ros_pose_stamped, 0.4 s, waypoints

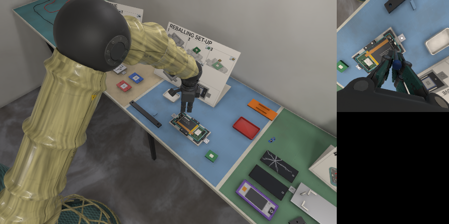R 764 -370 97, -1 0 -100, 93 36 -1, 8. Base. Camera 218 -550 856, 52 26 -81, 44 -90 -1
pose: {position: {x: 0.7643, y: -0.3704, z: 0.0972}, orientation: {x: -0.566, y: -0.825, z: 0.002, w: 0.003}}
gripper: {position: 0.0081}
base: {forward: 0.0000, left: 0.0000, turn_left: 0.000}

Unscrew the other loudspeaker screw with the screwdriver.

pose: {position: {x: 0.7702, y: -0.3674, z: 0.0958}, orientation: {x: -0.431, y: -0.902, z: 0.001, w: 0.003}}
gripper: {position: 0.0056}
